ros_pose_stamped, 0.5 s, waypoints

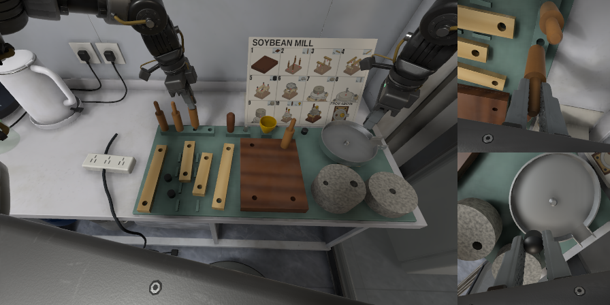R 589 -278 961, 0 1 -100, 94 -34 0, 22. L 590 235 928, 4 -21 -98, 99 17 0, 13. Base. Head 12 55. Camera 121 16 1378, 56 12 -82, 21 -98 0
right_pose: {position: {x: 0.5894, y: -0.2775, z: 0.9611}, orientation: {x: -0.818, y: -0.575, z: -0.001, w: 0.003}}
right_gripper: {position: 0.0219}
left_pose: {position: {x: 0.5902, y: 0.2347, z: 0.9282}, orientation: {x: 0.641, y: 0.760, z: -0.069, w: 0.083}}
left_gripper: {position: 0.0128}
base: {forward: 0.0000, left: 0.0000, turn_left: 0.000}
head: {pan: 0.211, tilt: 0.960}

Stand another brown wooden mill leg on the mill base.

right_pose: {position: {x: 0.5891, y: -0.2783, z: 0.9611}, orientation: {x: -0.818, y: -0.575, z: -0.002, w: 0.003}}
right_gripper: {position: 0.0000}
left_pose: {position: {x: 0.4976, y: 0.0714, z: 0.9537}, orientation: {x: 0.728, y: 0.677, z: -0.077, w: 0.072}}
left_gripper: {position: 0.0000}
